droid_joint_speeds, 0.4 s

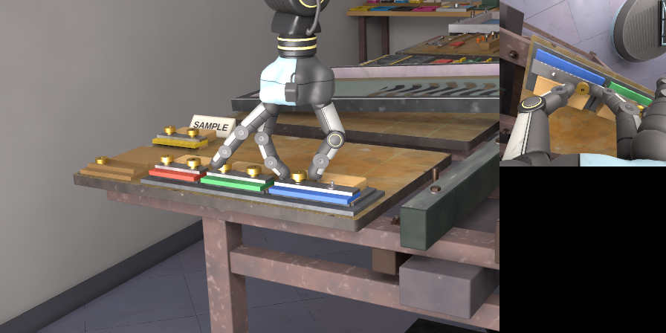R joints 31 37 30 113 -28 39 -138, 649 -66 57, -3 1 -100, -90 43 3, 28, tips 0 -27 176, 30 124 157, 0 24 178, -30 124 157. Torso joints 589. Base. Camera 295 -1281 431, 21 94 -28, 97 -24 -6

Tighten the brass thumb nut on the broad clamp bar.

[0.19, 0.08, 0.27, 0.00, -0.28, 0.09, -0.91, 0.82, 0.000, 0.000, 0.000, 0.000, 0.000, 0.000, 0.000, 0.000, 0.000, 0.000, 0.000, 0.000, 0.000, 0.000, 0.000, 0.000]
